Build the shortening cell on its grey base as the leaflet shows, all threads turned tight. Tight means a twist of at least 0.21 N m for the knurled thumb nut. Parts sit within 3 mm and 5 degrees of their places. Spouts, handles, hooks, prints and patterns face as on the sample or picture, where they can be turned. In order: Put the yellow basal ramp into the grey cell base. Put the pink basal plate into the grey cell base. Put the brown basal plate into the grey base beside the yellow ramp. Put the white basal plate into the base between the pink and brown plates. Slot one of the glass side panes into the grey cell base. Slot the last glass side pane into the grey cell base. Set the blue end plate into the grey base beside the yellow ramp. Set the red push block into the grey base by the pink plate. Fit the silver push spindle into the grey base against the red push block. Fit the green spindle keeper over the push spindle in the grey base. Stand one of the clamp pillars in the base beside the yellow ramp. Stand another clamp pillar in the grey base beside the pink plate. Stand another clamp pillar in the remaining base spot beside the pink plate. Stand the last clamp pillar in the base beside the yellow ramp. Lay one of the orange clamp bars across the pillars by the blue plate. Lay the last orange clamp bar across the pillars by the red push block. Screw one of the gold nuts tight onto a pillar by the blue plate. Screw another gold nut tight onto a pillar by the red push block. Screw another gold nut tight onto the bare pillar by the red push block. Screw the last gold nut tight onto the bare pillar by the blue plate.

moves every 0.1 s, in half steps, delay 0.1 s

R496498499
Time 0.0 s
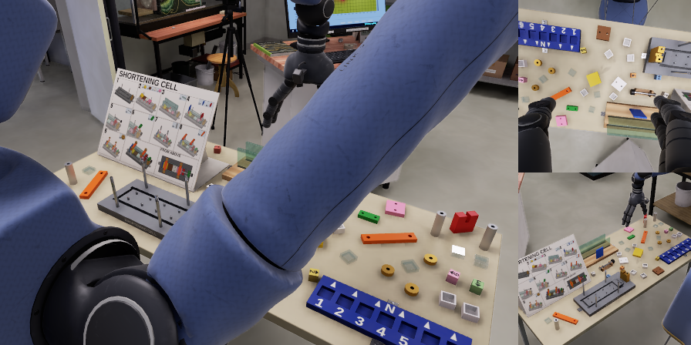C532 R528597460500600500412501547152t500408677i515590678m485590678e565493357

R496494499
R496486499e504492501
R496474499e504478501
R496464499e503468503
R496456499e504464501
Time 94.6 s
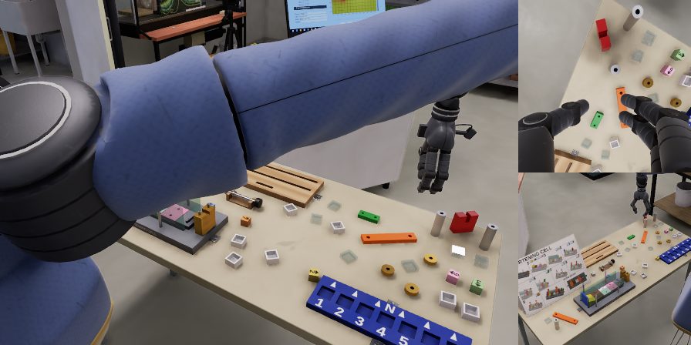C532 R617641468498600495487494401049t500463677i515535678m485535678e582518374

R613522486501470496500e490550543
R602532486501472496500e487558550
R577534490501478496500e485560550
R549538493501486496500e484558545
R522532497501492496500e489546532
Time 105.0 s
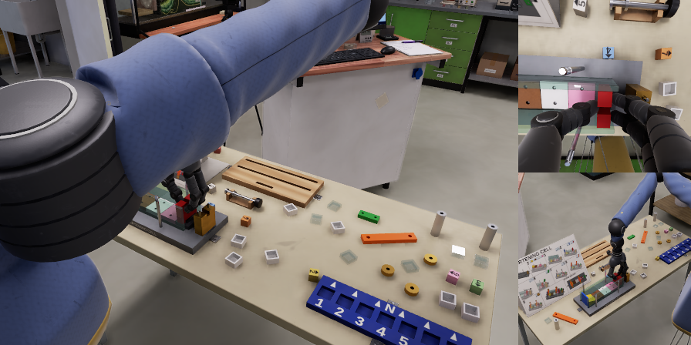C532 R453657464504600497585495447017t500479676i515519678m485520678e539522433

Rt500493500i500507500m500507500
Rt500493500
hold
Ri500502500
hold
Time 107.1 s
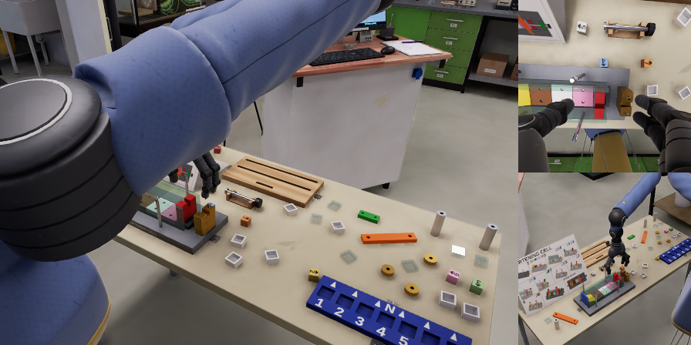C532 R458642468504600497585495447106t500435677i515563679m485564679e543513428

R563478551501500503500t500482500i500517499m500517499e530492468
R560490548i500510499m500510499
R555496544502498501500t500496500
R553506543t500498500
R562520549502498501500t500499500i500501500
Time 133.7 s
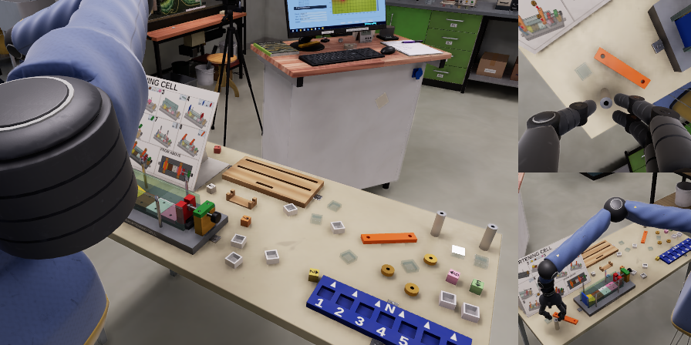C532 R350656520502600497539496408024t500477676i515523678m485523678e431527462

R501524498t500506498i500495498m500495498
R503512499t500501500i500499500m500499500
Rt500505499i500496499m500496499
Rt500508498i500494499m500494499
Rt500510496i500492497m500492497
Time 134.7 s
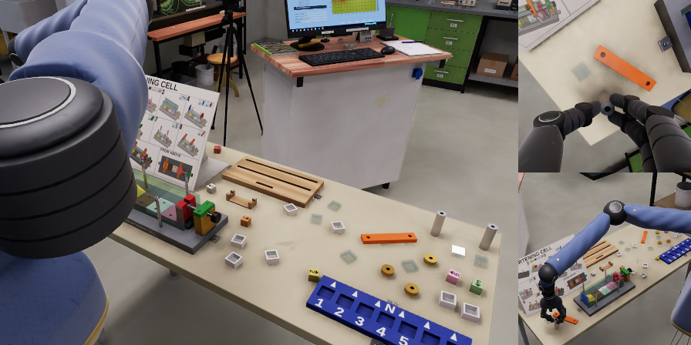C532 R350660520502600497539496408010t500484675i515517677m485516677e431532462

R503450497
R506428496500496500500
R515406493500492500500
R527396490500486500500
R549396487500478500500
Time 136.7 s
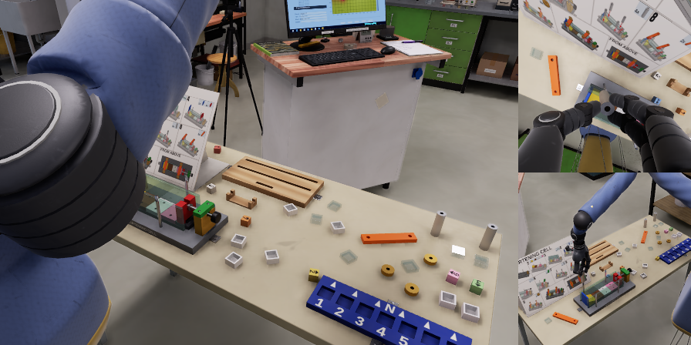C532 R414625505504600499599496488010t500484675i515516678m485516677e488486447

hold
hold
hold
hold
R496498499
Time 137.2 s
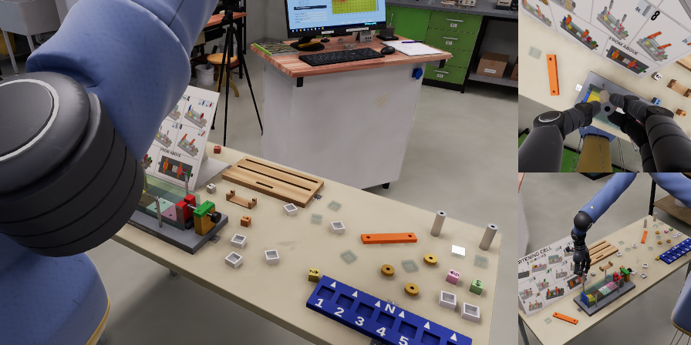C532 R414626505504600499599496488010t500484675i515516678m485516677e488486447

R494498500
R494498500
hold
R497498497
hold
hold
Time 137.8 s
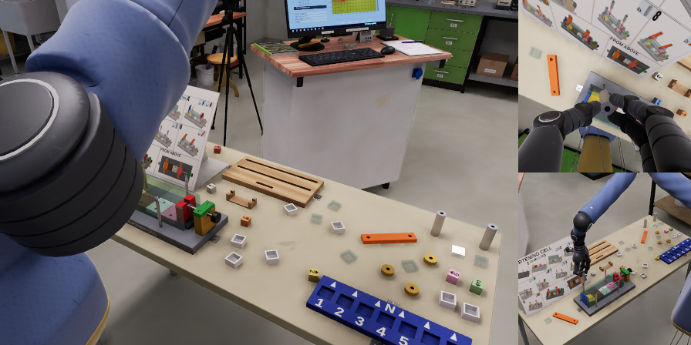C532 R413626505504600499599496488010t500484675i515516678m485516677e488486447

R498500499499500496500
R498502499501500492500
R494504500501500492500
R494504498
R499506497
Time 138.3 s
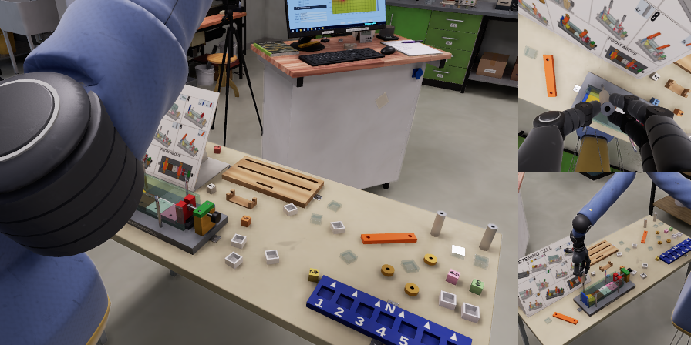C532 R413627505508600500599492488010t500484675i515516678m485516677e484486448

R501508498i500492497
R499508497
R496508499
R496504499
hold
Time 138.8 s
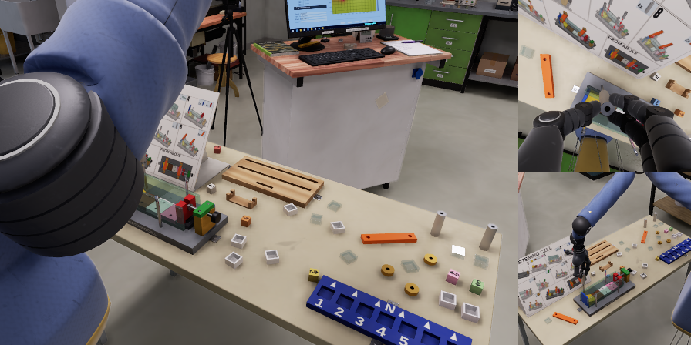C532 R413630505508600499599492488010t500484675i515516677m485516677e483488449

hold
R499514497
R498532499
R498548499
R497556501
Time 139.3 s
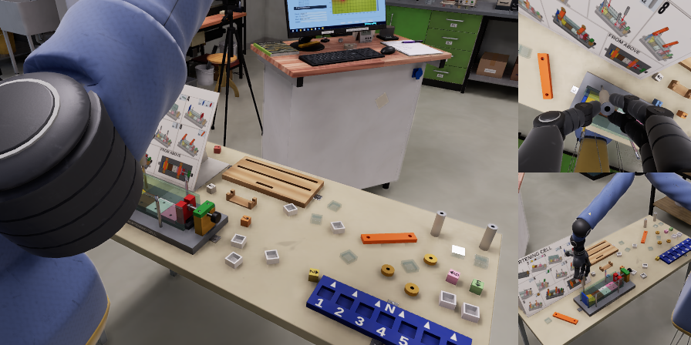C532 R414634505508600499599491488010t500484675i515516677m485516677e483490451

R496560499
R496556499
R499548497
R499536497
R498526499
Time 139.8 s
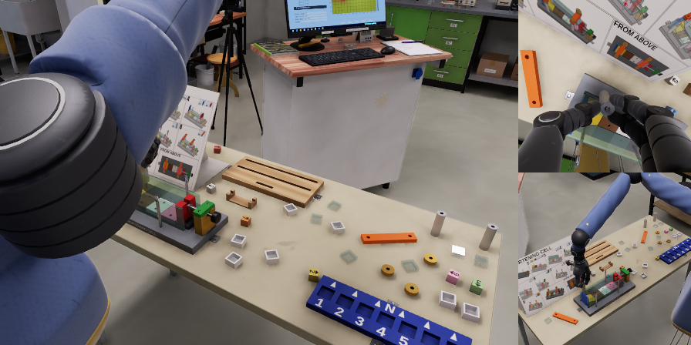C532 R413650505509600499599491488009t500484675i515516677m485516677e482501455

R498518499
R498508499
R498502499
hold
hold
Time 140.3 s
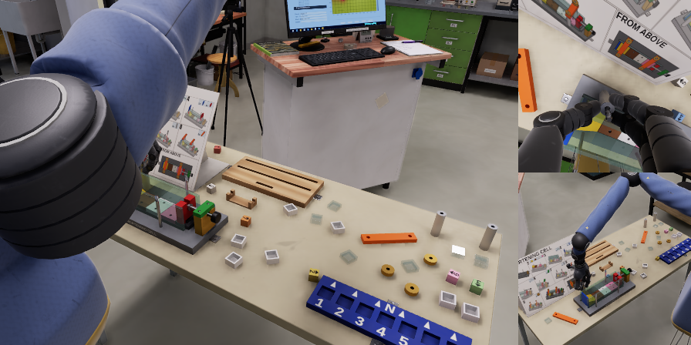C532 R413654505508600499599492488009t500484675i515516677m485516677e481505456

R498498499500502500500t500506498i500494497m500495498
R498498499500506500500t500502499i500498499m500498499
R499498502500512500500t500499500i500501500m500501500
R499496502500514500500t500498500i500502500m500502500
R499494502500512500500t500497500i500504500m500503500
R497490501500510500500i500503500
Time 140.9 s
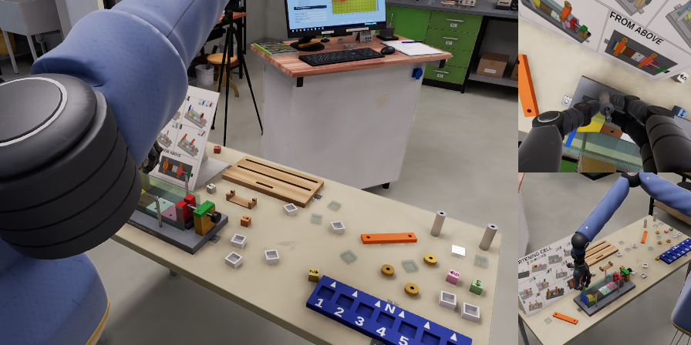C532 R414654506508600499598492480013t500482676i515517677m485517677e482506456

R498484499m500501500
R499480497m500501500e495484496
R497478497e495484496
R497478497t500499500i500501500m500501500
R498484499t500498500m500501500
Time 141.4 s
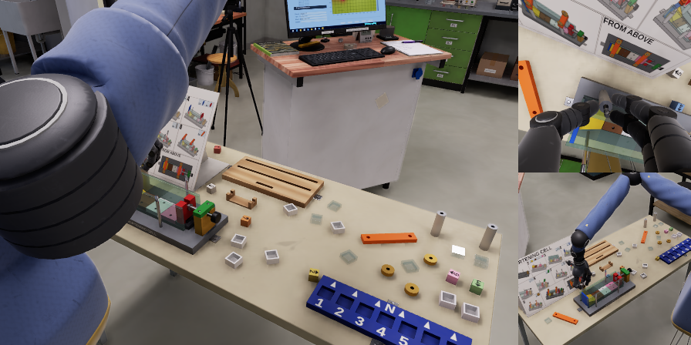C532 R414651506508600498597492476018t500480676i515520677m485520677e483503455

Rt500498501i500502501
Rt500498501m500501501
hold
R496496499t500495500i500505500m500505500
R499488497t500487500i500512500m500513500
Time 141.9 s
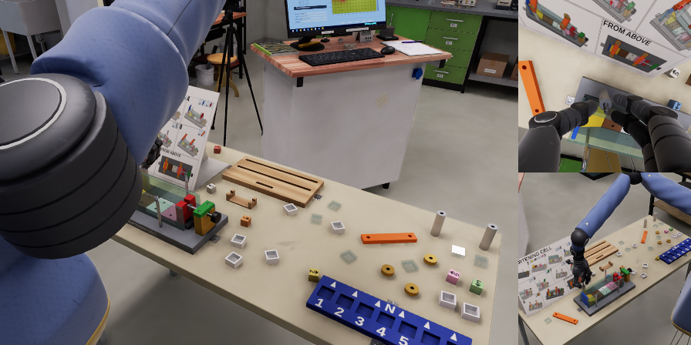C532 R414649506508600498597492476022t500477677i515522678m485521678e483502455

R501478498
R506466496t500492500i500508500
R515458493500502500500
R535458491500504500500
R558460486500504500500
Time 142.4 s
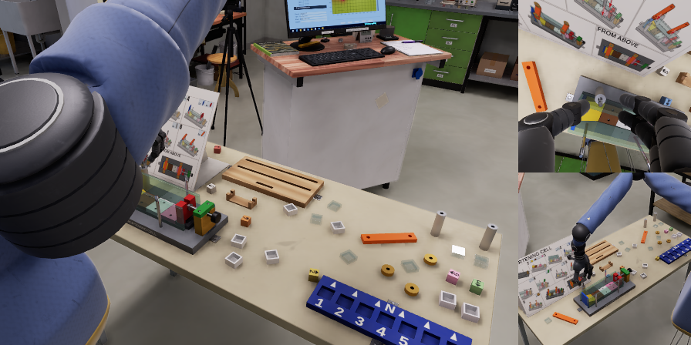C532 R417641505508600499597492475047t500465677i515533678m485534678e486497453

R581470479500506500500
R601476475500508500500
R615486474500510500500e591486457
R619492473500510500500e588490454
R619494473498510499500e588496452
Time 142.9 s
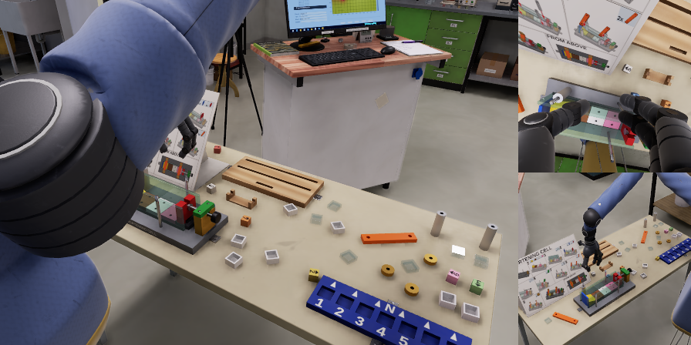C532 R444635499507600499594493468047t500464677i515534678m485534678e507491442

R619496473498510499500e587500449
R620498471500510500500e586502445
R620498471500510500500e583502442
R622496472500510500500e578504440
R619498473500510500500e573508440
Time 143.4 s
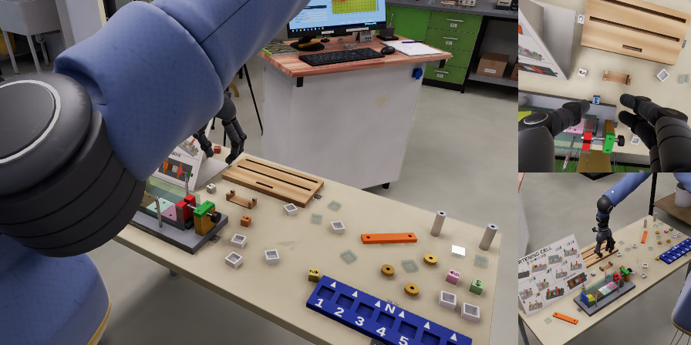C532 R478635492506600498591494459047t500464677i515534678m485534678e532489426

R619498473501510498500e569508439
R622496472501510498500e566506436
R620496471498510499500e562508437
R619496473498510499500e557510439
R621498474501508498500e553512438
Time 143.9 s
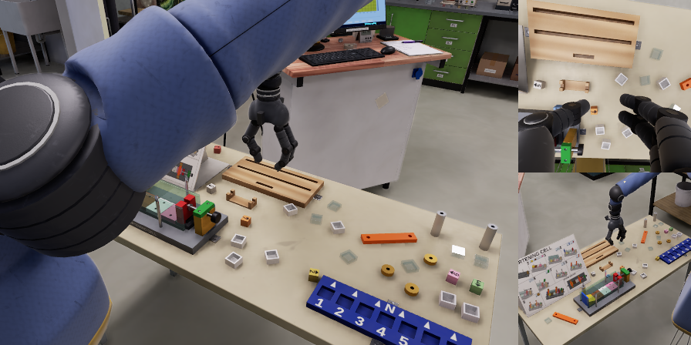C532 R513635485505600497587494451047t500464677i515534678m485534678e552490407

R621498474501510498500e554518436
R619498473500510500500e568552430
R617498472501510498500e580588426
R620500471501510498500e569582428
R622500472501510498500e546550440
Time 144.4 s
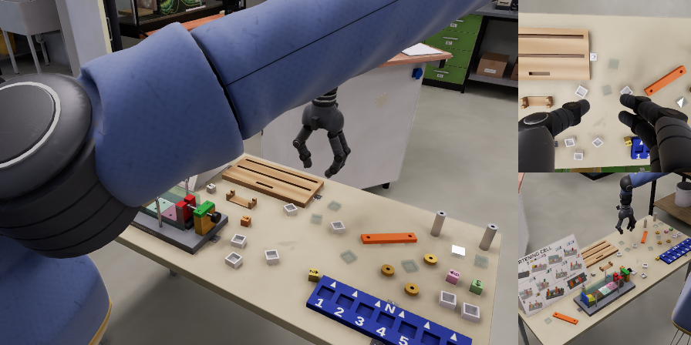C532 R547635477504600497582495443047t500464677i515534678m485534678e571501387

R619500473501510498500e529526453
R617498472501510498500e531540453
R617500472501510498500e529546457
R622504472500510500500
R624506472500508500500
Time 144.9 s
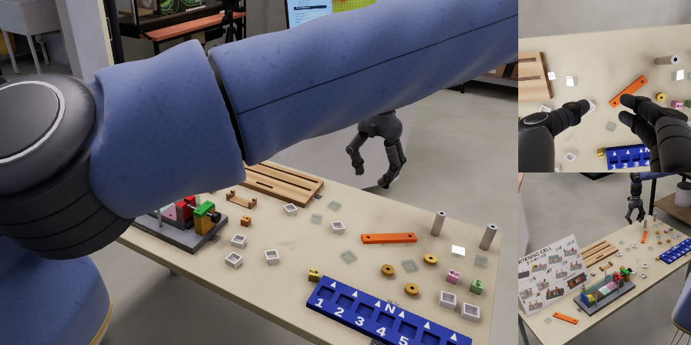C532 R581636470504600497576495435047t500464677i515534678m485534678e581512371

R621506474501510498500
R617510474501510496500e506520494
R612512475501508498500e503520503
R599516477501508498500e505534504
R580520481501508498500e505544510
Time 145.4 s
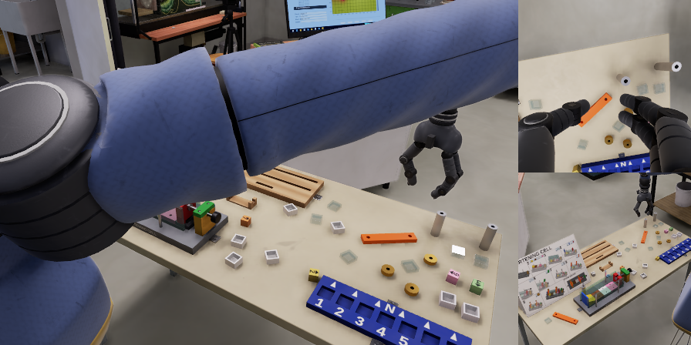C532 R614640463502600496570496429047t500464677i515534678m485534678e584517365

R555526487
R530526493501502496500
R510520497
R501512498
hold
